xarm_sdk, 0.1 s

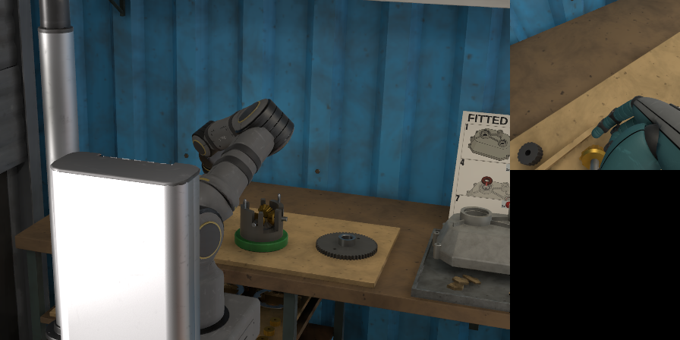R 612 165 62, 31 61 -73, 45 -77 -46, 33, tips 13 8 104, 12 70 105, 6 36 62. Base. Camera -1179 -529 760, 90 30 -31, 32 -95 2
arm.set_servo_cartesian([612.0, 164.5, 62.2, -147.7, -30.7, 12.5])
arm.set_gripper_position(344)
arm.move_thumb(12.8, 8.1, 104.4)
arm.move_index(12.5, 70.4, 105.1)
arm.move_middle(5.6, 36.1, 62.2)
base.move(0.0, 0.0, 0.0)

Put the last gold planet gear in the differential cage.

arm.set_servo_cartesian([612.5, 163.8, 60.4, -147.8, -30.7, 12.5])
arm.set_gripper_position(343)
arm.move_middle(5.7, 36.1, 62.3)
base.move(0.1, -0.2, 0.0)
